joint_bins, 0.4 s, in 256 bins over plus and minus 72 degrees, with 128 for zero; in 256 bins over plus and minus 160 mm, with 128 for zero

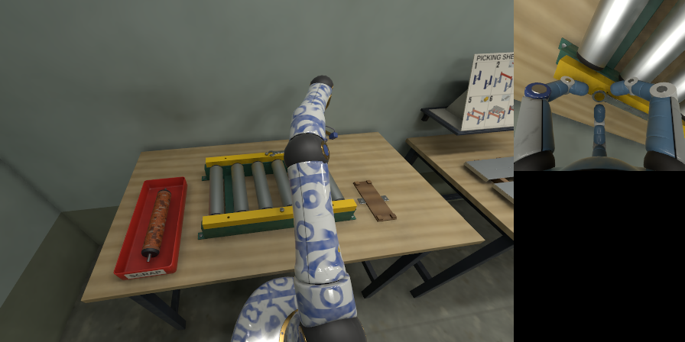R joints -2 55 -45 47 35 89 -120, 641 -156 96, -1 0 -100, -2 100 0, 36, tips 0 -26 133, 22 13 133, -22 13 133. Torso joints 411. Base. Camera 21 139 619, 71 -10 -70, -14 -99 0

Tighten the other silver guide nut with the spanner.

128 128 128 127 128 128 128 49 128 132 128 125 126 128 131 126 128 128 128 128 128
